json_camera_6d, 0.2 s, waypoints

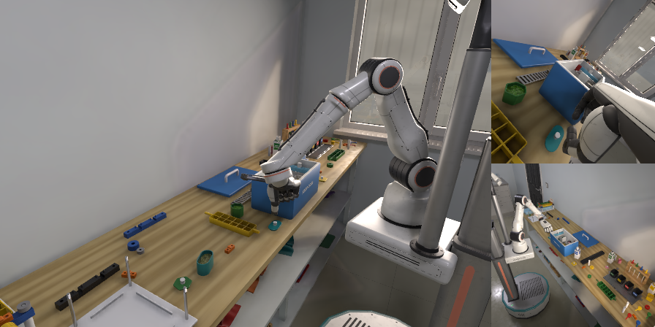R 125 175 1195, 3 87 50, 31 -48 82, 6, tips 25 46 154, 25 87 156, 9 62 106, -14 57 94, -30 55 85. Base. Camera 666, 2 -94 -35
{"arm": {"position": [0.125, 0.175, 1.195], "rotation": [-0.950, -0.131, 0.282, 0.310, -0.484, 0.818], "gripper": 0.006, "thumb": [0.025, 0.046, 0.154], "index": [0.025, 0.087, 0.156], "middle": [0.009, 0.062, 0.106], "ring": [-0.014, 0.057, 0.094], "little": [-0.030, 0.055, 0.085]}, "base": [0.000, 0.000, 0.000]}

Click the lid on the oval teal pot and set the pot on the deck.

{"arm": {"position": [0.124, 0.210, 1.208], "rotation": [-0.953, -0.129, 0.274, 0.302, -0.482, 0.823], "gripper": 0.007, "thumb": [0.025, 0.046, 0.154], "index": [0.025, 0.087, 0.156], "middle": [0.009, 0.062, 0.105], "ring": [-0.014, 0.057, 0.094], "little": [-0.030, 0.055, 0.085]}, "base": [0.000, 0.000, 0.000]}
